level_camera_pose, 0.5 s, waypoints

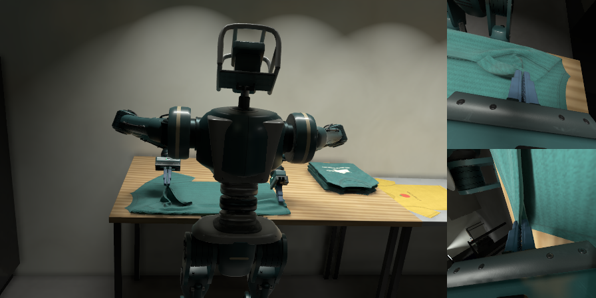R 295 651 1506, 8 70 -71, -9 72 69, 4. L -204 604 1509, 8 62 -78, -99 0 -10, 3. Base. Camera 695, 2 28 96, 100 -7 0
R574663627508570429491572569004 L449651627508562422401500490003 B500500500

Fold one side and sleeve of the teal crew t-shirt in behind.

R573666630509567427492574567001 L448661637508563423401499490000
